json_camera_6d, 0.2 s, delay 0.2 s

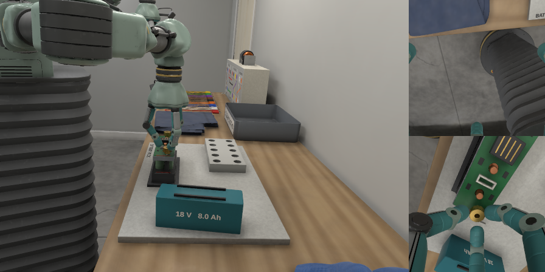R -91 14 767, -6 95 30, 100 6 2, 22, tips 0 -19 147, 16 10 147, -16 10 147. L -214 -336 1172, -6 95 30, 47 30 -83, 142, tips 0 82 147, 71 -41 147, -71 -41 147. Base. Camera 379, 6 -95 -30
{"right": {"position": [-0.091, 0.014, 0.767], "rotation": [-0.004, -0.303, 0.953, 0.998, 0.056, 0.021], "gripper": 0.022, "thumb": [0.000, -0.019, 0.147], "index": [0.016, 0.010, 0.147], "middle": [-0.016, 0.010, 0.147]}, "left": {"position": [-0.214, -0.336, 1.172], "rotation": [0.883, -0.090, 0.461, 0.466, 0.295, -0.834], "gripper": 0.142, "thumb": [0.000, 0.082, 0.147], "index": [0.071, -0.041, 0.147], "middle": [-0.071, -0.041, 0.147]}, "base": [0.000, 0.000, 0.000]}

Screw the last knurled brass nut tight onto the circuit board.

{"right": {"position": [-0.091, 0.019, 0.769], "rotation": [-0.392, -0.302, 0.869, 0.918, -0.066, 0.392], "gripper": 0.012, "thumb": [0.000, -0.013, 0.147], "index": [0.011, 0.007, 0.147], "middle": [-0.012, 0.007, 0.147]}, "left": {"position": [-0.214, -0.336, 1.172], "rotation": [0.883, -0.089, 0.461, 0.466, 0.295, -0.834], "gripper": 0.142, "thumb": [0.000, 0.082, 0.147], "index": [0.071, -0.041, 0.147], "middle": [-0.071, -0.041, 0.147]}, "base": [0.000, 0.000, 0.000]}
